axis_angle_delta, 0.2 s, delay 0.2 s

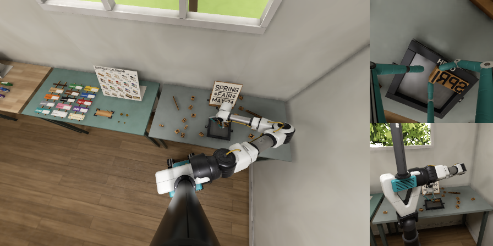R 380 -423 16, -1 -1 -100, -40 -92 2, 42, tips 0 -26 171, 25 13 172, -25 12 173. Base. Camera 31 -25 1125, 35 -8 -93, -24 -97 -1

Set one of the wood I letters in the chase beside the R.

position: -0.1 -0.3 -1.1; rotation: -0.35 -0.87 -0.36 0.1; gripper: 2.8; thumb: 0.0 0.0 0.0; index: -0.4 0.0 -0.1; middle: 0.4 -0.1 -0.1
